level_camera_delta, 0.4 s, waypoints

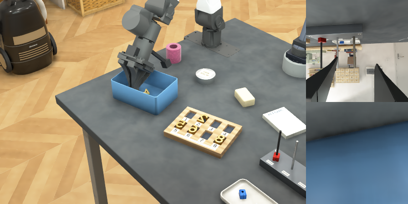R -87 773 1086, -40 73 -55, 81 1 -58, 3. L 369 703 754, -72 48 -50, 46 -21 -86, 75. Camera 797, -2 60 80, 100 4 0

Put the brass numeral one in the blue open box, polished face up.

R499500499499500501497 L500500500
